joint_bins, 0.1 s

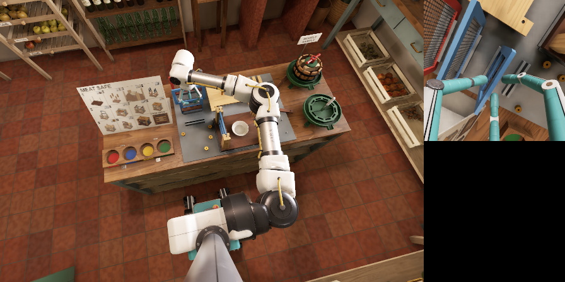R joints 91 17 -92 79 90 -87 -118, 663 -23 147, 0 0 -100, -100 0 0, 28, tips 0 -20 199, 18 10 199, -18 10 199. Torso joints 373. Base. Camera 56 -17 1072, 35 -7 -93, -21 -98 0

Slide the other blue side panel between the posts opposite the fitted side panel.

128 128 128 128 128 128 128 42 128 128 128 128 128 128 128 128 128 128 128 128 128
